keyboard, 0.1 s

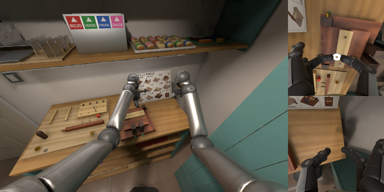R 269 495 553, 22 92 33, 94 -28 17, 27, tips 0 -23 145, 23 101 130, 0 22 147, -23 101 131. L -64 561 528, 1 100 1, 34 0 -94, 15, tips 0 19 129, 23 -85 141, 0 -14 131, -23 -86 141. Base. Head 0 41. Camera 725, 0 66 75, 100 0 0

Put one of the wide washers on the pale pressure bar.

R> d2 s1 x1 L> d1 r1 s1 x15 B -7 -1 -1.0
